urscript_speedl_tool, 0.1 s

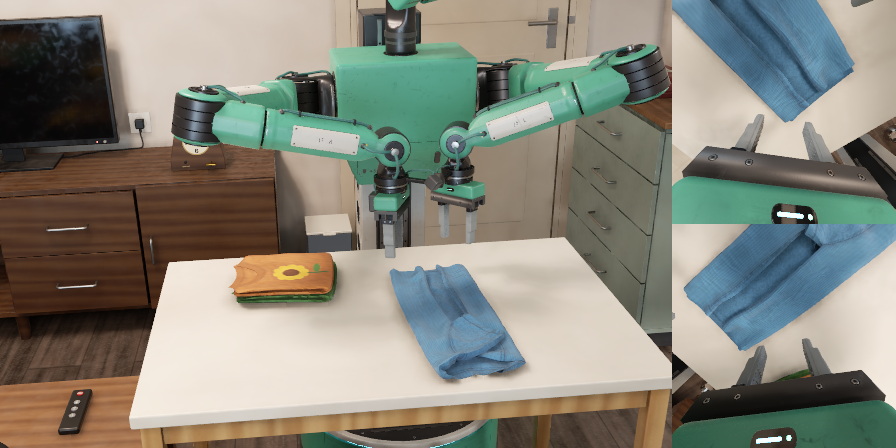R 96 688 1490, 3 100 -9, -30 -7 -95, 53. L 240 709 1589, 1 100 -9, -70 7 71, 58. Base. Camera 1586, -1 39 92, 100 3 0

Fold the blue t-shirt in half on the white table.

speedl(in_tool([-0.035, -0.104, 0.014, -0.09, 0.11, -0.45]), a=5) # right
rq_move(132) # right
speedl(in_tool([-0.030, -0.003, 0.011, 0.07, 0.12, 0.60]), a=5) # left
rq_move(126) # left
set_base([0.000, 0.000, 0.00])
